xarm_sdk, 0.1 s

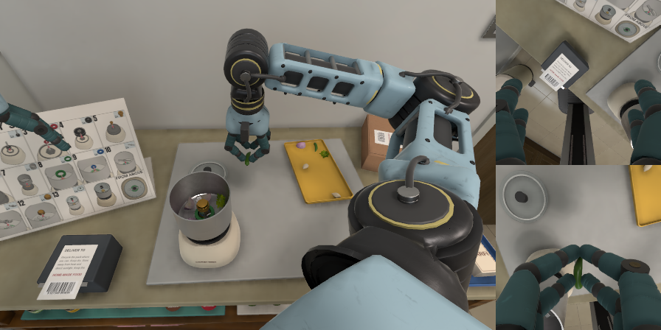R 384 -352 236, 9 -11 -99, -80 -60 0, 0, tips 18 -5 130, 19 8 130, -19 10 131, -19 -11 131. L 576 0 332, 0 0 -100, 0 -100 0, 112, tips 19 66 131, 19 -66 131, -19 -66 131, -19 66 131. Base. Head -46 46. Camera 109 -61 609, 48 -50 -72, -72 -69 0
right.set_servo_cartesian([383.8, -351.8, 236.3, -179.8, -8.3, -53.3])
right.set_gripper_position(0)
right.move_thumb(18.4, -4.9, 130.2)
right.move_index(18.6, 8.3, 130.2)
right.move_middle(-18.6, 10.3, 130.8)
right.move_ring(-18.6, -10.8, 130.7)
left.set_servo_cartesian([576.4, 0.0, 332.0, -179.8, 0.1, 0.0])
left.set_gripper_position(850)
left.move_thumb(18.6, 66.1, 131.0)
left.move_index(18.6, -66.1, 131.0)
left.move_middle(-18.6, -66.1, 131.0)
left.move_ring(-18.6, 66.1, 131.0)
base.move(0.0, 0.0, 0.0)
head.move(-46.4, 46.2)

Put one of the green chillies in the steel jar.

right.set_servo_cartesian([376.3, -285.8, 265.5, -180.2, -9.8, -53.3])
right.move_thumb(18.4, -2.3, 129.1)
right.move_index(18.6, 5.0, 128.4)
right.move_middle(-18.6, 5.5, 128.9)
right.move_ring(-18.6, -6.6, 129.4)
left.set_servo_cartesian([576.7, 0.0, 332.2, -179.9, 0.1, 0.0])
base.move(0.1, 0.1, 0.0)
